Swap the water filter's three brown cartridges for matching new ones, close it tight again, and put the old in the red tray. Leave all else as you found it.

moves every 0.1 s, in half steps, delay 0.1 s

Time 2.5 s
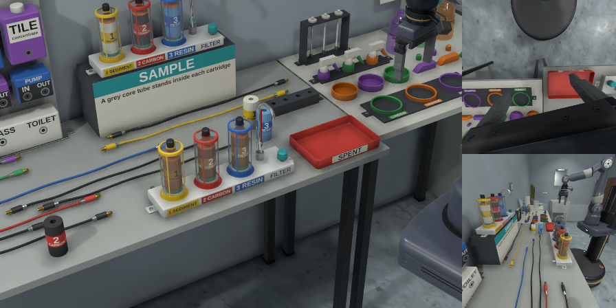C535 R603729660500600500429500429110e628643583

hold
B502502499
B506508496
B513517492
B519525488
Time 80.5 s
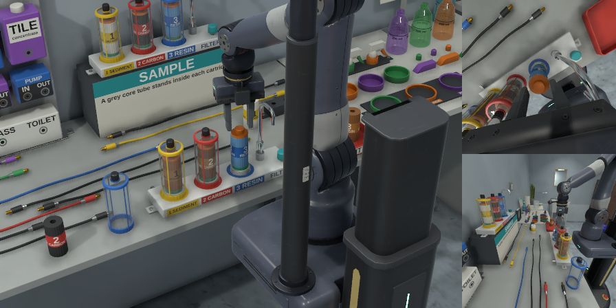C535 R498749632500600500597500523040e542643578

R487418490500496500500
R469444481500490500507
R442478464500482500500
R419502449498472499506
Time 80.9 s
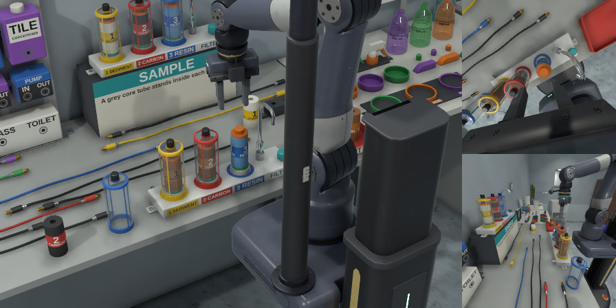C535 R493733629500600501596500528047e548643571

R403512440498468499500
R400514438499466502506
R398512437499466502500
R398512437499466502505
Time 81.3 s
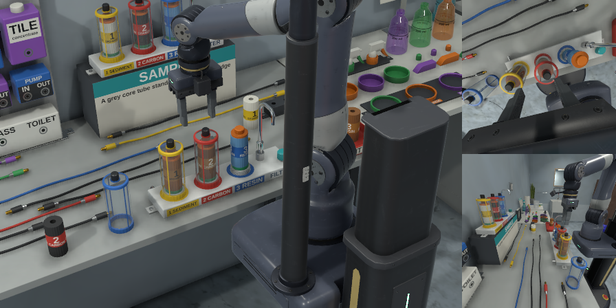C535 R472736615501600501586499551058e542642578

R396514436499466502500
R399514435499466502506
R399514435499466502500
R398514437499468502504
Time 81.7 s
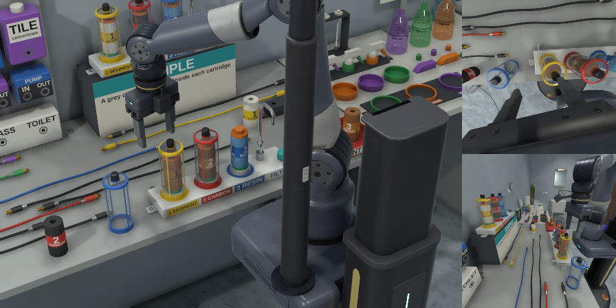C535 R450739601501600501570499571069e527644582

R407516442499470502500
R420518450499474502500
R451526469499482502500
R480532487
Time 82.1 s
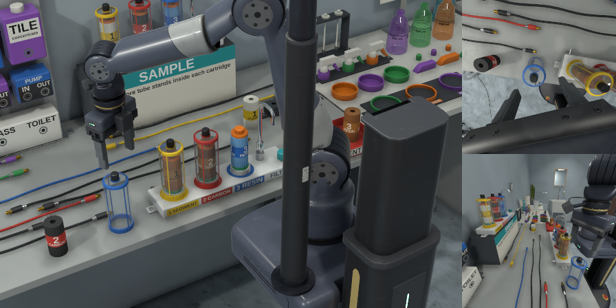C535 R431743588501600501554499584073e510649581

R496520500499498502500
hold
R502500501
hold
R502502501
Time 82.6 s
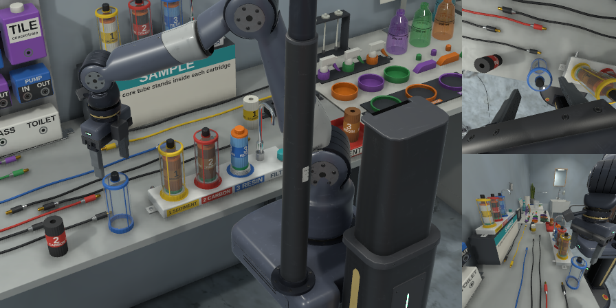C535 R429746588500600500552499585073e506650581

R502514501
R503530499
R503550499
R502564501
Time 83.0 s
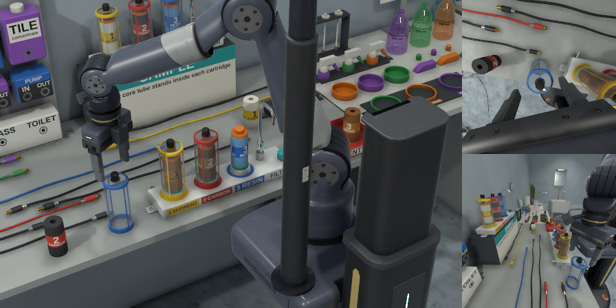C535 R429750588500600500552500585073e505651581

R502556501
R503538502
R502518501499500502500
R503504499
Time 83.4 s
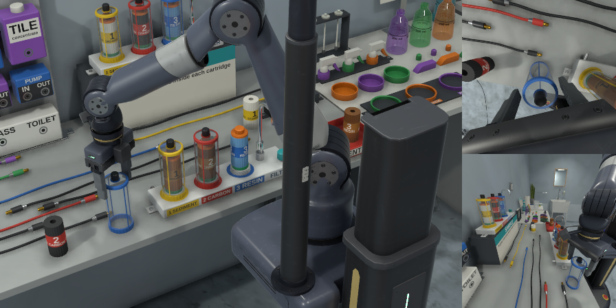C535 R429762588500600500552500585073e499654581

R503498499
R502498501500500500460
R502498501500500500460
R502498501500500500460
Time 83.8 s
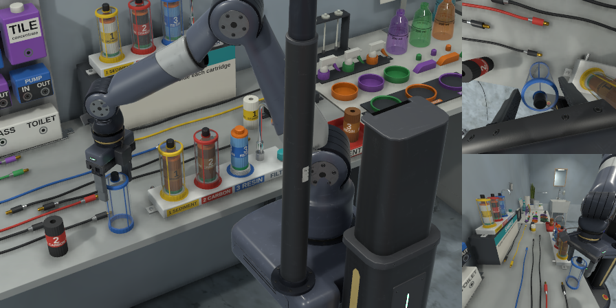C535 R429762588500600500552500585068e499654582

R503500499500500500460
R503500499500500500490
R503500499500500500490
R502500501500500500490
hold
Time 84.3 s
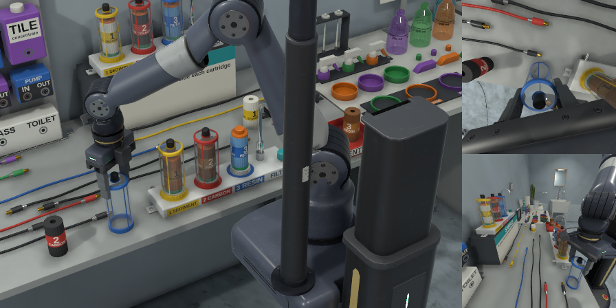C535 R429762588500600500552500585056e499654582

hold
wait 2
R503480499
R503458499
R502424501
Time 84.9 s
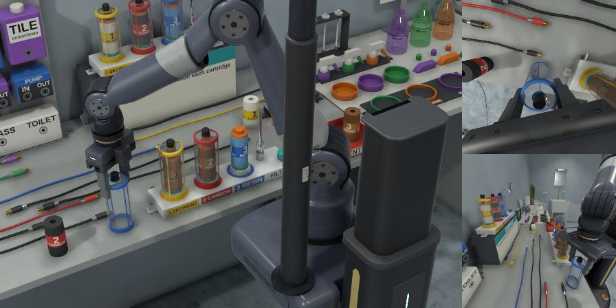C535 R430761588500600500552500585056e500653581

R502396501
R502380501
R506378501
R521380511500504500500
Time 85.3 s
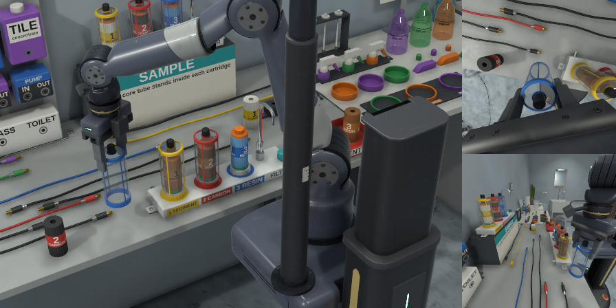C535 R429740588500600500552500585056e509649581

R541390525500510500500
R566418541500516500500
R587444554500520500500
R600468562498522499500
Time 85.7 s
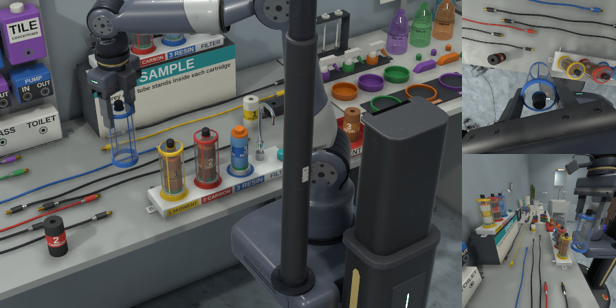C535 R438717593499600500558500581056e522645581

R605484566499524497500
R604492567501526498500
R604492567503524499500
R605492566501524498500
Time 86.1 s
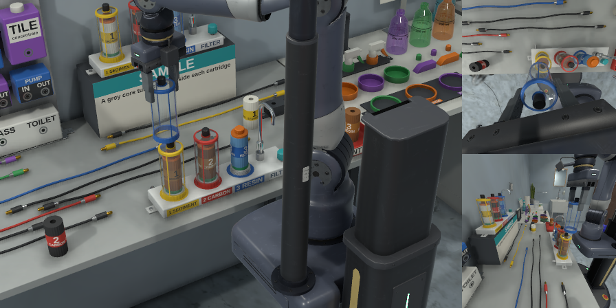C535 R460712607500600499572501569056e540643578

R605492566501524498500
R606492568501524498500
R603496566501524498500
R590514556501522498500
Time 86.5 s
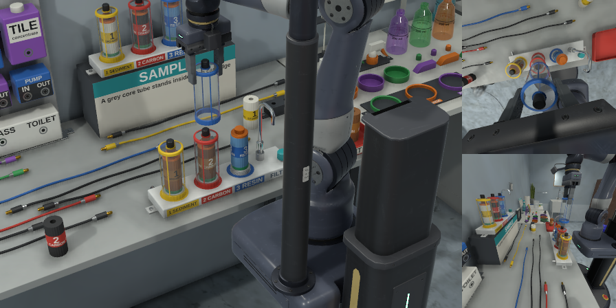C535 R483710622500600500584501555056e551643571

R570534543501516498500
R540542527501510498500
R516542512
R502526504500500500500
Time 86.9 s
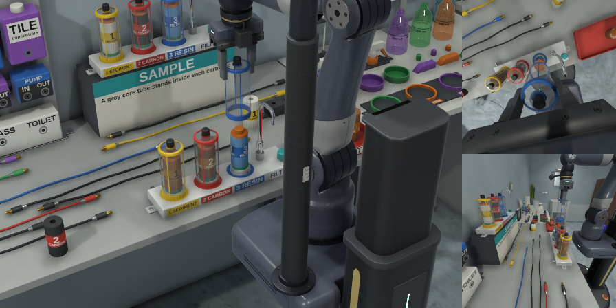C535 R498715631500600500590500544056e551644566

hold
hold
hold
R502512501
R502524501
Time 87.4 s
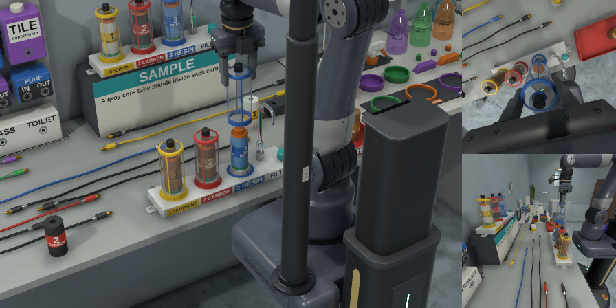C535 R498719632500600500590500544056e551643567

R500534500
R500540500
R502540501
R502542501
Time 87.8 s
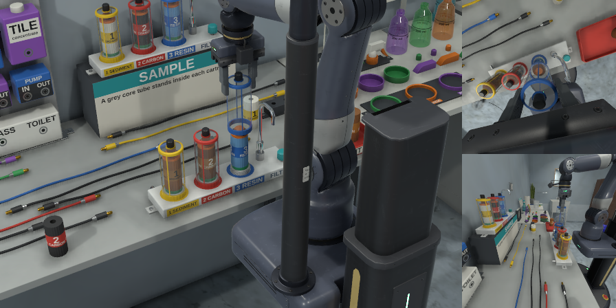C535 R498726632500600500590500544056e550643569

R500552500
R500562500
R502568501
R502568501
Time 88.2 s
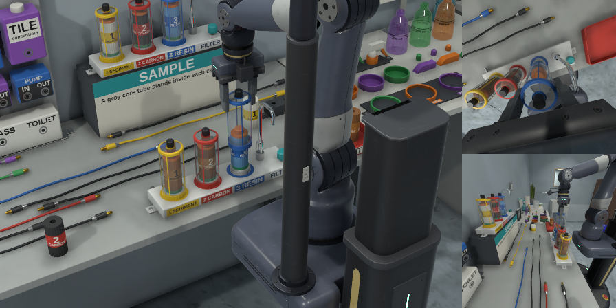C535 R498738632500600500590500544056e547643572

R502558501
R502544501
R502528501
R500516500
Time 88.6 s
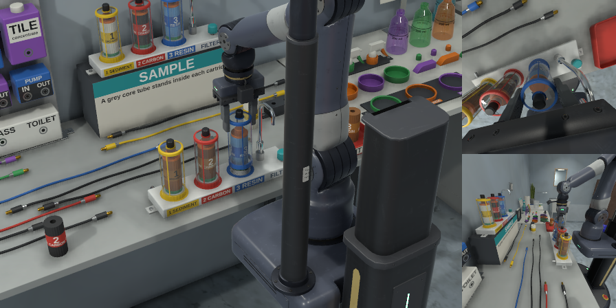C535 R498751632500600500590500544056e542643578

R501506498
hold
hold
R501502498502530501500
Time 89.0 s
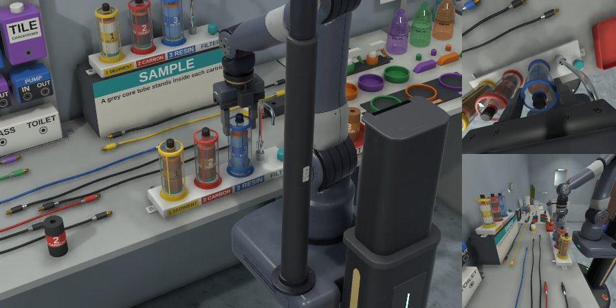C535 R498753632500600500590500544056e541642579

R501502498502562501500
R501502498500588500500
R501502498500608500500
R501502498502616501500
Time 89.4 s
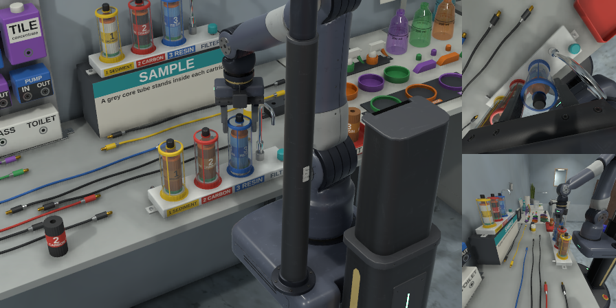C535 R498753632500600500600500494056e541643579

R498502499500618500500
R498502499500616500500
R498504499500616500500
R498504499500618500500
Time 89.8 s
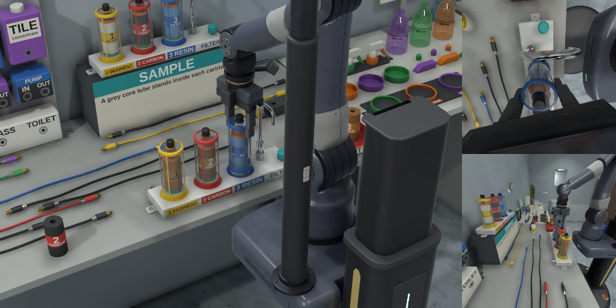C535 R499753632500600500559500419056e541643579

R497504501500618500500
R497504501500618500500
R497502501500618500500
R497502501500618500500
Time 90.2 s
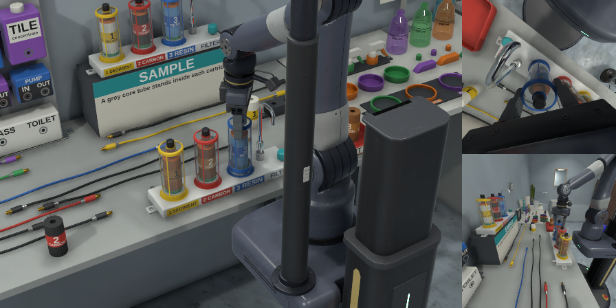C535 R499753632500600500475500403056e541643579

R496502502500618500500
R498502503500616500500
R498502503500618500500
R498502503500618500500
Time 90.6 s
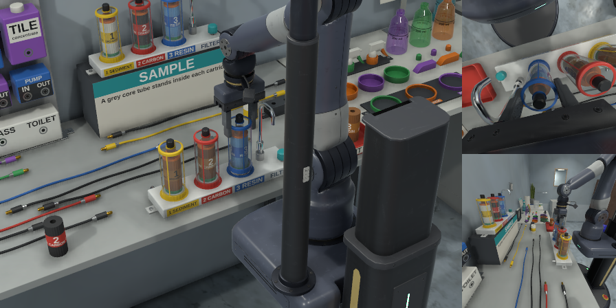C535 R498753632500600500409500458056e541643579

R498502503500618500500
R500502504500618500500
R500502504500620500500
R501502503500618500500
